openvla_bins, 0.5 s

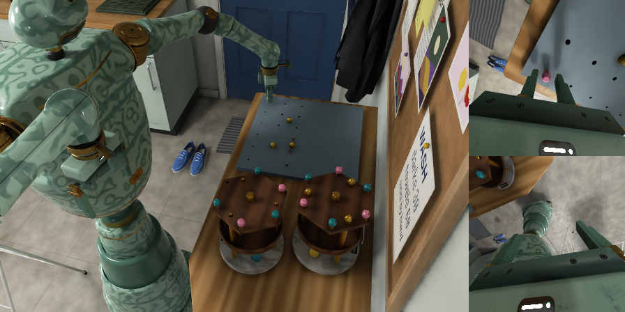R -261 71 788, 5 70 71, -41 66 -63, 110. L 146 -250 1600, 5 71 70, 7 70 -71, 34. Base. Camera 1016, -5 -70 -71

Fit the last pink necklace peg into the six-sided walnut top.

128 128 128 128 128 128 255 128 130 131 128 128 128 1 128 128 128
